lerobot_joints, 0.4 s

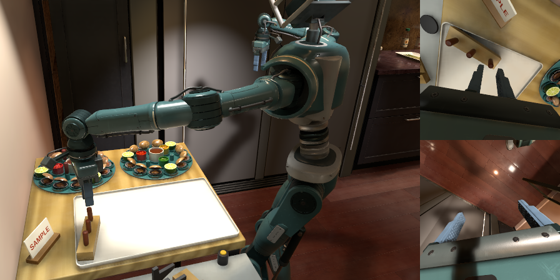R joints 41 97 -27 114 -79 101 -159, 324 -451 258, 0 0 -100, 0 100 0, 110. L joints 96 71 -112 55 -79 79 36, 443 624 108, -1 1 -100, 80 -60 -1, 27. Torso joints 453. Base. Camera -164 1240 671, 36 -83 -42, -91 -41 4
{"right_j1.pos": 41.4, "right_j2.pos": 97.4, "right_j3.pos": -26.6, "right_j4.pos": 114.1, "right_j5.pos": -78.6, "right_j6.pos": 101.3, "right_j7.pos": -159.0, "right_grip.pos": 100, "left_j1.pos": 96.3, "left_j2.pos": 70.6, "left_j3.pos": -112.1, "left_j4.pos": 54.6, "left_j5.pos": -79.3, "left_j6.pos": 78.7, "left_j7.pos": 35.8, "left_grip.pos": 24, "t1.pos": 452.8, "forward.pos": 0.0, "left.pos": 0.0, "turn_left.pos": 0.0}

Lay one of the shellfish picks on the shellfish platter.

{"right_j1.pos": 41.4, "right_j2.pos": 97.5, "right_j3.pos": -26.6, "right_j4.pos": 114.1, "right_j5.pos": -78.6, "right_j6.pos": 101.3, "right_j7.pos": -159.0, "right_grip.pos": 100, "left_j1.pos": 91.3, "left_j2.pos": 69.1, "left_j3.pos": -112.1, "left_j4.pos": 53.0, "left_j5.pos": -77.2, "left_j6.pos": 74.3, "left_j7.pos": 35.3, "left_grip.pos": 24, "t1.pos": 452.8, "forward.pos": 0.0, "left.pos": -0.1, "turn_left.pos": 0.0}
